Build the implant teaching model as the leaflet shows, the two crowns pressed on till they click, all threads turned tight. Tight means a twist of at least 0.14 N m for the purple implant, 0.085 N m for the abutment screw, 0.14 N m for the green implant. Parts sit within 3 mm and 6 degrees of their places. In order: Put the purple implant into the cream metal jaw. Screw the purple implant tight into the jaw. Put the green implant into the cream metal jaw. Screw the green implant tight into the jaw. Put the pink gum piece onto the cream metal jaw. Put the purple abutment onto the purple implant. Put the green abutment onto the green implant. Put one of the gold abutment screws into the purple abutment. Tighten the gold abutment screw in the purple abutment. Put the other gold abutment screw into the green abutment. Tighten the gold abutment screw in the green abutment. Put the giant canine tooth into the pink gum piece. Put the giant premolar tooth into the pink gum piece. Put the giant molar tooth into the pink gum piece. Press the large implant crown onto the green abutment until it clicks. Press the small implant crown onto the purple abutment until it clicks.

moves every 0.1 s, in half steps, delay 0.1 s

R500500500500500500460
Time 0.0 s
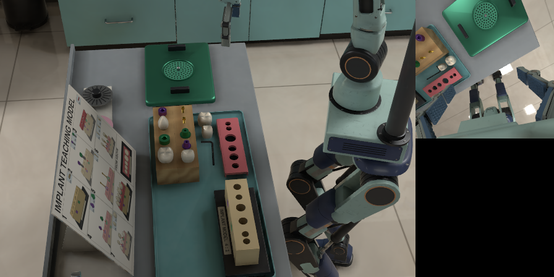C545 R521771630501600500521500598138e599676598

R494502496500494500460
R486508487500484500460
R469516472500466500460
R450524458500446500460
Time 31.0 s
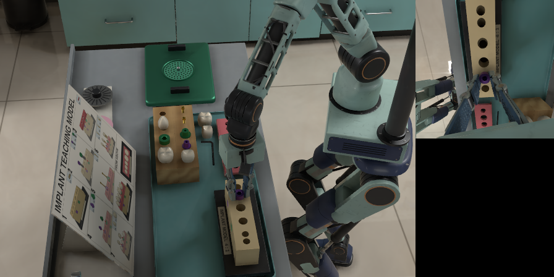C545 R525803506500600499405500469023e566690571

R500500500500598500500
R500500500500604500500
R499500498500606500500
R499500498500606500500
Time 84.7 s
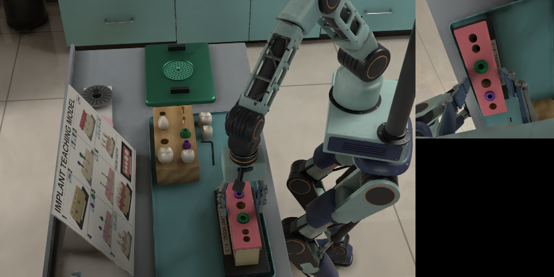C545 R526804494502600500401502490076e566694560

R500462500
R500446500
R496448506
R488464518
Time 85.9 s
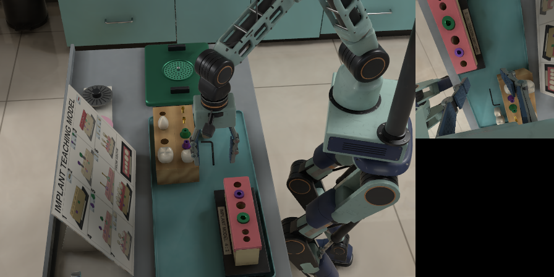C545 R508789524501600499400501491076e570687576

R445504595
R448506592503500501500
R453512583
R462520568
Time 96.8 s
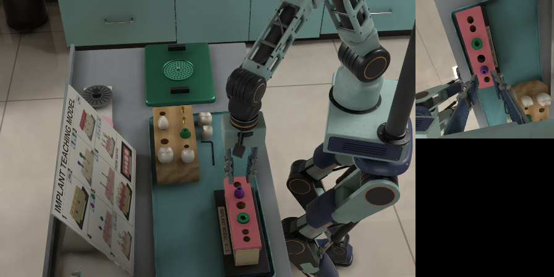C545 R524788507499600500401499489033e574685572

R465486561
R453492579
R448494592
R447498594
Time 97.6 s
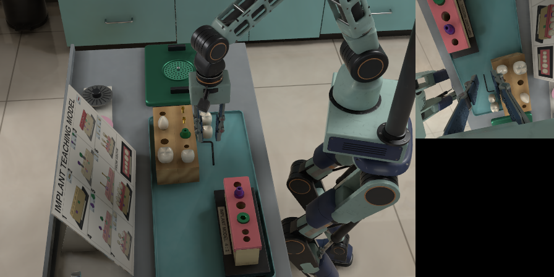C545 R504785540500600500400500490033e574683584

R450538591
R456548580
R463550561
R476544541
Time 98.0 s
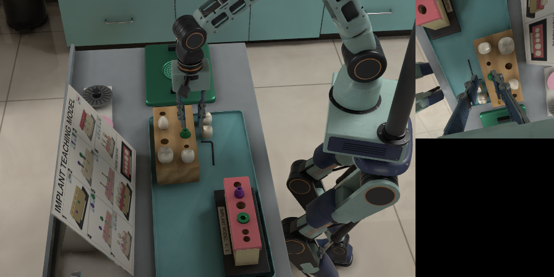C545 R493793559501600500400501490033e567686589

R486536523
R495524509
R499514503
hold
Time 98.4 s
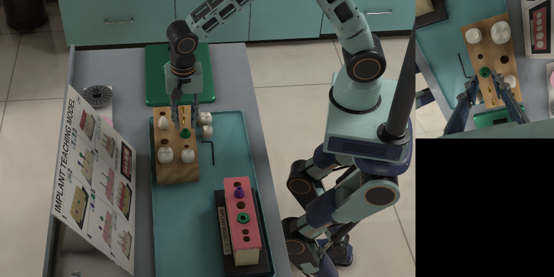C545 R489801565500600500400500490033e562689591

hold
hold
R501504497
R501508497
R499514498
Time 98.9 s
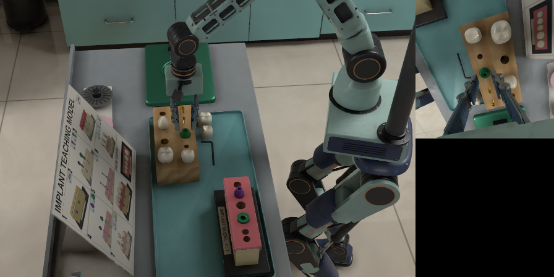C545 R489802565500600500400500490033e562689591

R500518500
R500522500
R500522500
R500516500
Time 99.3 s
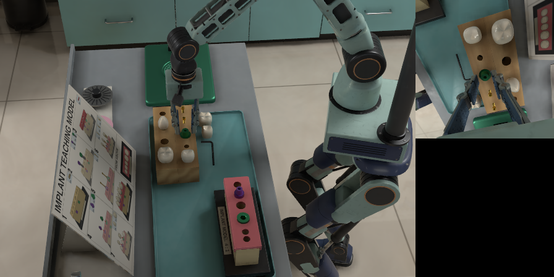C545 R489805565500600500400500490033e560690591

R500508500
R500504500
hold
hold
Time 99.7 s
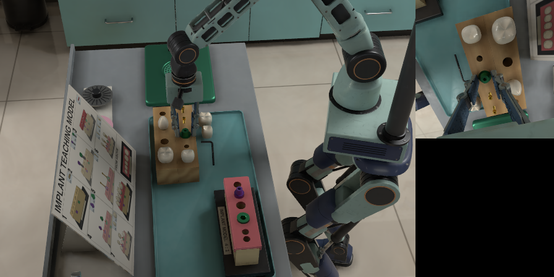C545 R489808565500600500400500490033e559691591

hold
R500500500500500500467
hold
hold
hold
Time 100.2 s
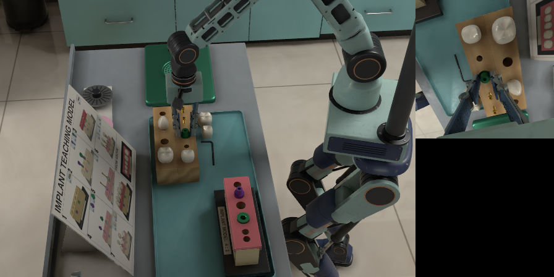C545 R489808565500600500400500490020e559691591

hold
hold
R500494500
R500484500
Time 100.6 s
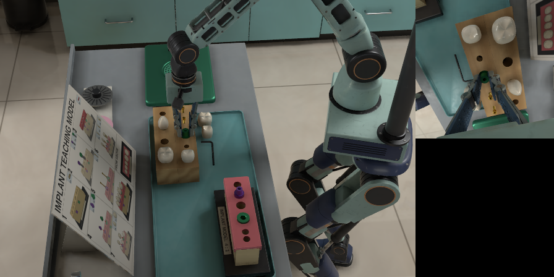C545 R489808565500600500400500490019e559691591

R499462498
R500440500
R502424495
R507418486
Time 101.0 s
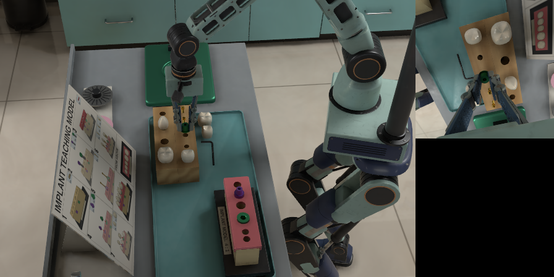C545 R489800565500600500400500490019e563689591

R516430467
R527450445
R533468425
R543482406
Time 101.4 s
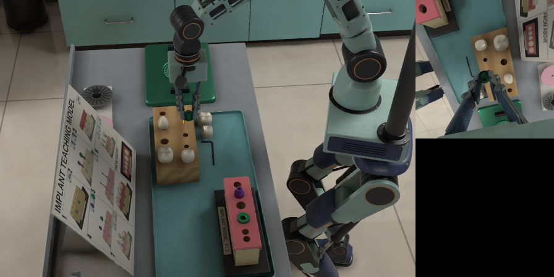C545 R493785558500600500400500490019e570685589

R547492395
R549498395
R549500395497500499500
R550502394
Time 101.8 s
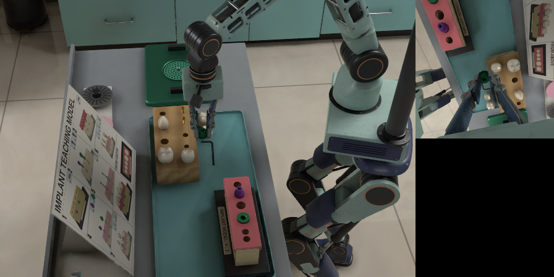C545 R503782537500600501400500490019e572684583

R549508395
R547514395
R548520393
R549522395
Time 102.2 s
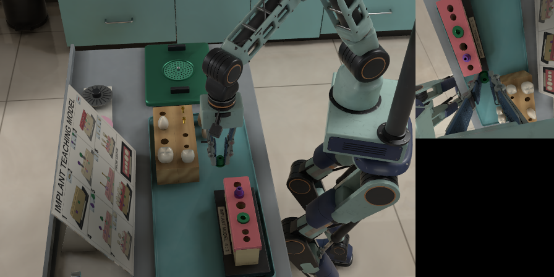C545 R514784513500600501400500490019e571686574

R545526402
R538528416
R528526438
R518522462
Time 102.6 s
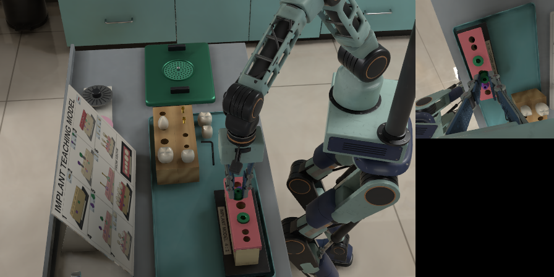C545 R524790492500600501400500490019e568692563

R509516481
R501512493
R499506498
hold
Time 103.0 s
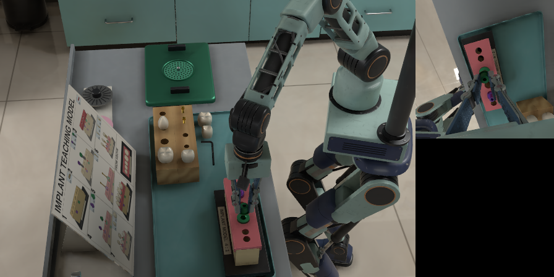C545 R527794487500600500400500490019e567694559

R501500502
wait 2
R500502500
R500506500
R500510500
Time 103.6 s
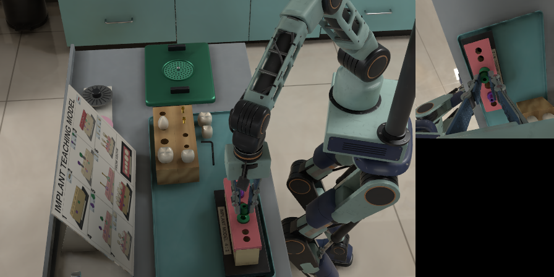C545 R527794487500600500400500490019e567694559

R500512500
R500512500
R500512500
R500512500
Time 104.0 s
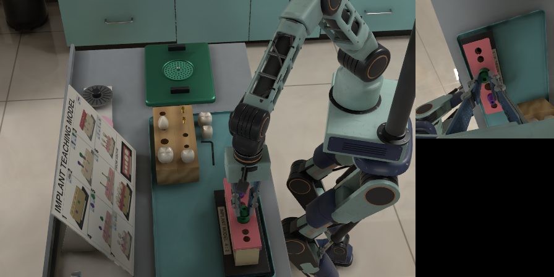C545 R527796487500600500400500490019e566695559

R500512500
R500510500
R500510500
R500510500
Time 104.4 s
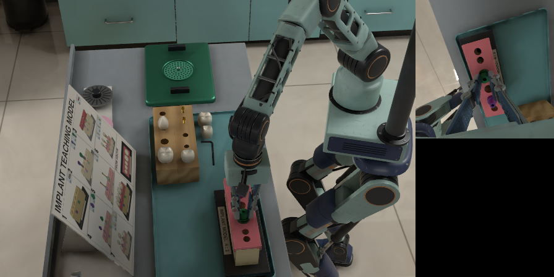C545 R527799487500600500400500490019e566695558

R500512500
R500500500
hold
hold
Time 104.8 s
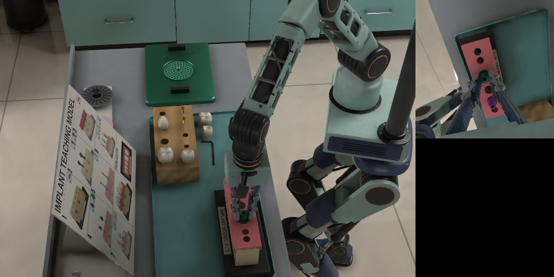C545 R527800487500600500400500490019e565695558

hold
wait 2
R500500500500500500511
hold
hold
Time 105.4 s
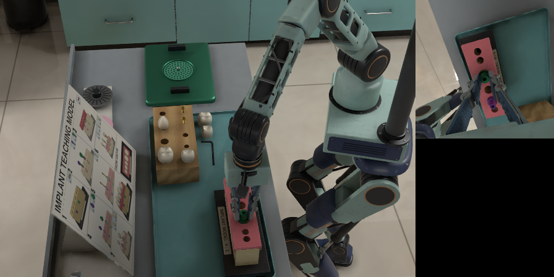C545 R527800487500600500400500490024e565695558

hold
R500498500
R500488500
R500474500
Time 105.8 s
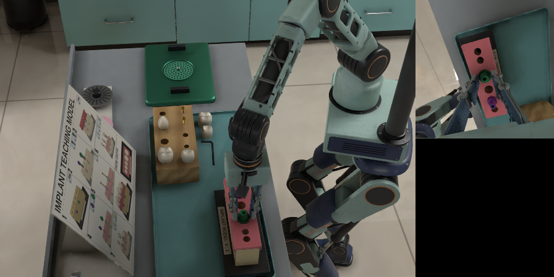C545 R527799487500600500400500490030e565695558

R500454500
R500442504
R497450512
R489464526
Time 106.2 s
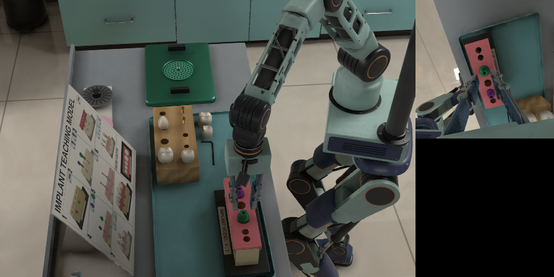C545 R527789487500600500400500490031e568693560

R479480548
R471486569
R464490589
R459492602
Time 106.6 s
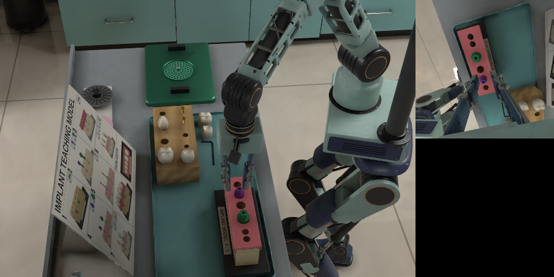C545 R521785499500600500400500490031e570689567

R457494608
R456496606
R456498606
R456500606
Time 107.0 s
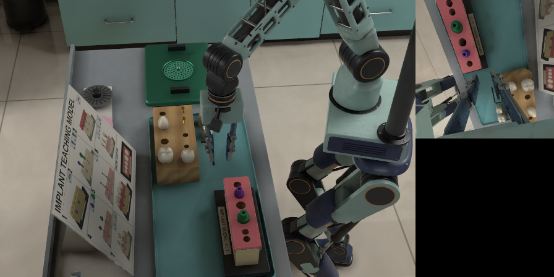C545 R511783523500600499400500490031e573685578

R456504606
R456512606
R456520606
R458528607503500501500
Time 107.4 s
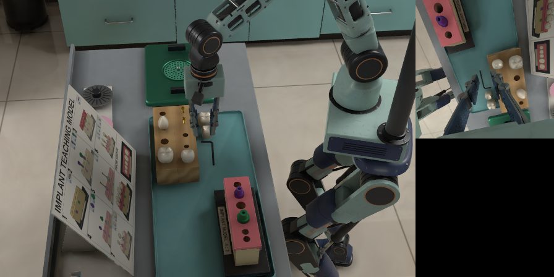C545 R501785546500600499400500490031e573683586

R458534607
R459538602
R463540587
R471540569
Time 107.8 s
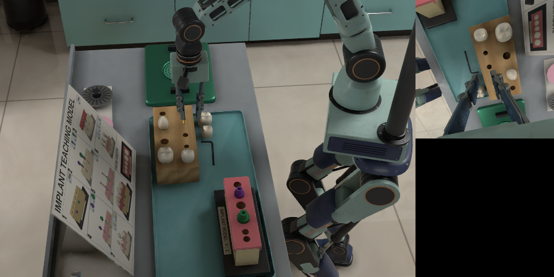C545 R492793569500600500400500490031e569685592

R480534545
R489528526
R496518510
R499510503
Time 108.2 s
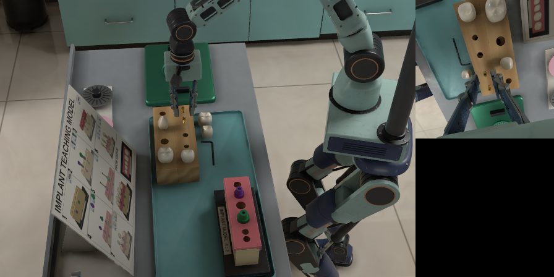C545 R488800578500600500400500490031e564688596

R500504500
hold
hold
R499504498500500500491
R499510498
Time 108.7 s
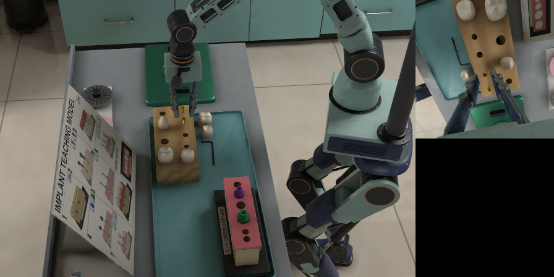C545 R488801578500600500400500490030e563689596

R500518500
R500524500
R500522500
R500514500
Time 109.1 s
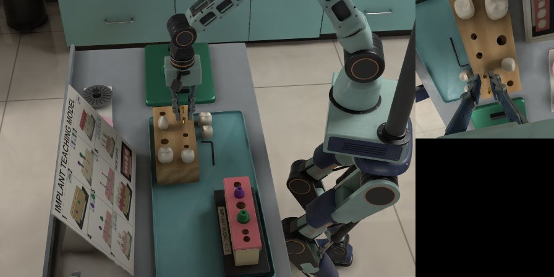C545 R488804577500600500400500490022e561690596

hold
hold
hold
R500500500500500500478
hold
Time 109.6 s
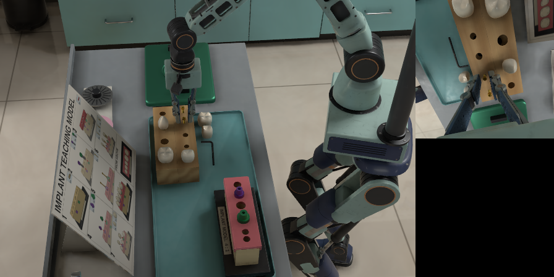C545 R488806577500600500400500490021e561690596

hold
hold
hold
hold
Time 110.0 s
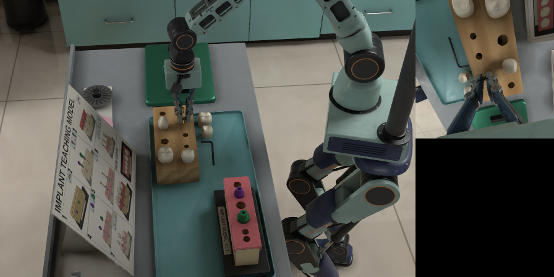C545 R488806577500600500400500490009e561690596

R500494500
R500484500
R500468500
R500448500
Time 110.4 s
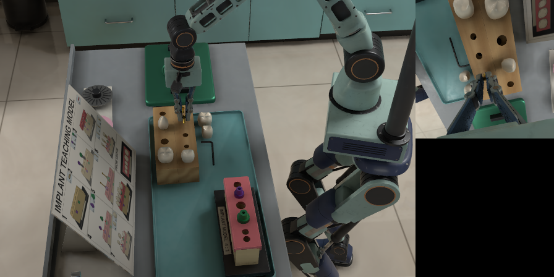C545 R488804577500600500400500490008e561690596

R500426500
R502408499
R504408494500496500500
R508420483501488497500
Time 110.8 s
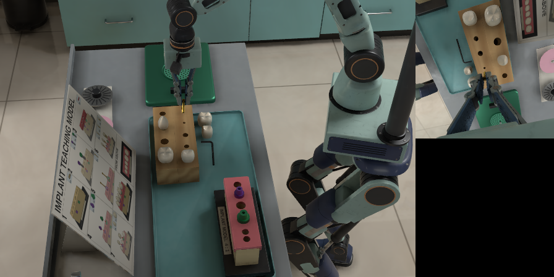C545 R488787577499600500401499490008e568686596

R517438464501474497500
R528458443500458500500
R540478420500444500500
R551490400500430500500
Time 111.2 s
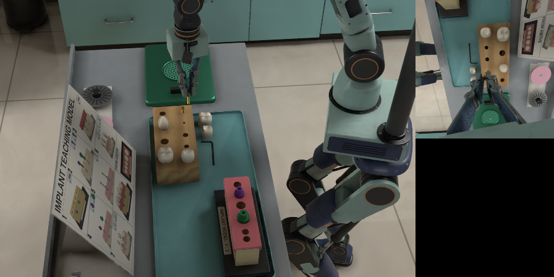C545 R493774568499600500406499465008e574683594

R554498388500422500500
R555502385499420498500
R555506385499418498500
R556508387500418500500
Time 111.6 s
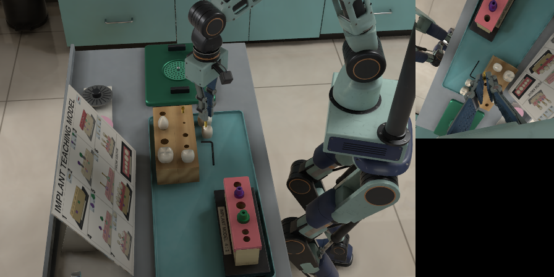C545 R505774543500600500442500419008e577681590

R556512387500420500500
R556518387499422498500
R551524396499426498500
R543526412498436501500
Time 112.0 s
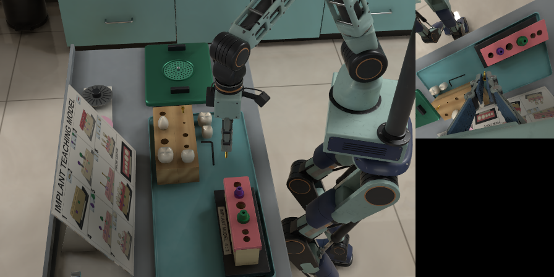C545 R518777519500600501500501400008e574683584

R533526434498454501500
R521524458497470499500
R511518476497484499500
R503512492
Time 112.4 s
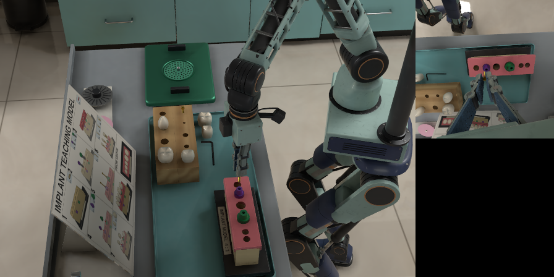C545 R525783506500600500532500405008e568687578

hold
R499502503500500500500
hold
R500500500
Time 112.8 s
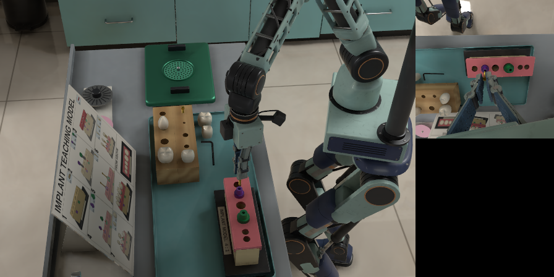C545 R525784506500600500533500406008e567687578

hold
R499502498
R499508498
R499512498
R500512500
R500510500
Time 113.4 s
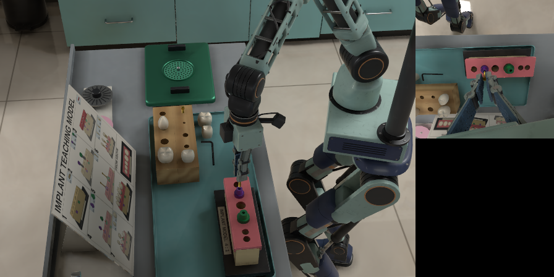C545 R525786505500600500533500406008e567688578

R498510501
R498510501
R500510500
R502512499
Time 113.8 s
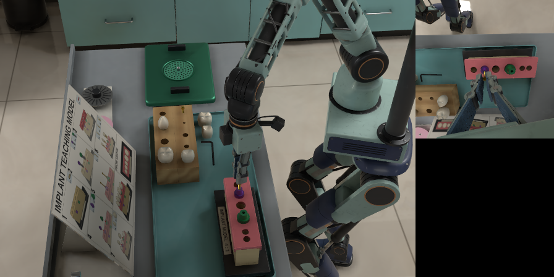C545 R525788505500600500533500406008e566688577

R500512500
R500512500
R500512500
R500510500
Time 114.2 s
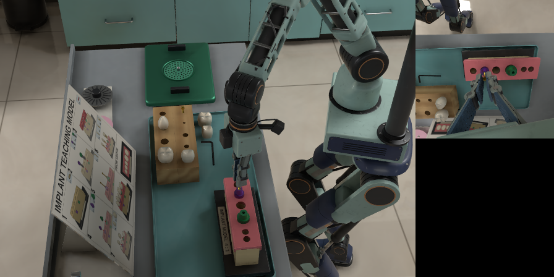C545 R525791505500600500533500406008e565689577

R500510500
R502510499
R502512499
R500512500
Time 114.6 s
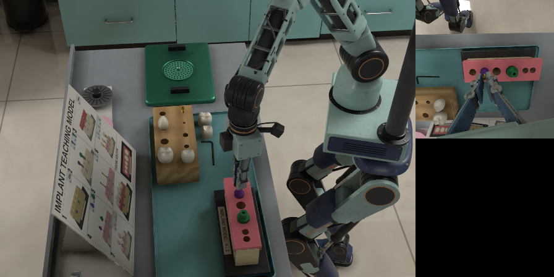C545 R525793505500600500533500406008e564690577

R500510500
R500510500
R500512500
R500512500
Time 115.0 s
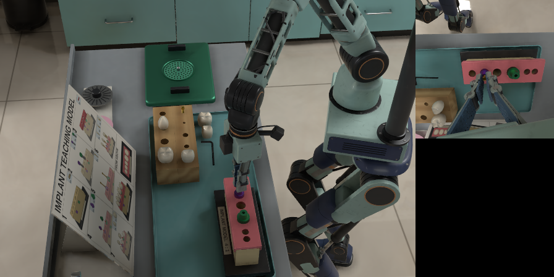C545 R525795505500600500533500406008e563690576

R500510500
R500500500
hold
hold
